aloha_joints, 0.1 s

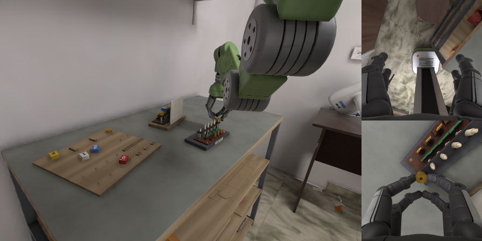R joints 83 15 24 71 131 134 31, 145 -687 75, 2 -6 -100, 96 28 0, 16, tips 18 -17 146, 18 16 146, -18 7 142, -18 -7 142. L joints -18 -22 86 55 107 163 -146, 452 78 190, 0 0 -100, 0 -100 0, 126, tips 18 74 147, 18 -74 147, -18 -74 147, -18 74 147. Torso joints 804. Base. Camera 190 102 357, 13 -92 -37, -99 -16 6
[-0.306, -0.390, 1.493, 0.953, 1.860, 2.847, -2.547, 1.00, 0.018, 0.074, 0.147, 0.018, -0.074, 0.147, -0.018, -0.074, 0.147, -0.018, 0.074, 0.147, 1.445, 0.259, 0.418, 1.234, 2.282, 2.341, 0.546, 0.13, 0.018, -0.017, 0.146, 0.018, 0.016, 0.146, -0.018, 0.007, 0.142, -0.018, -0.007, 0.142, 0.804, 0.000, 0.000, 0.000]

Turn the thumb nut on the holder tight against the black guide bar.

[-0.305, -0.391, 1.494, 0.954, 1.860, 2.847, -2.548, 1.00, 0.018, 0.074, 0.147, 0.018, -0.074, 0.147, -0.018, -0.074, 0.147, -0.018, 0.074, 0.147, 1.450, 0.282, 0.367, 1.273, 2.232, 2.370, 1.024, 0.00, 0.018, 0.004, 0.137, 0.018, -0.012, 0.132, -0.018, -0.010, 0.133, -0.018, 0.011, 0.132, 0.804, 0.000, 0.000, 0.000]
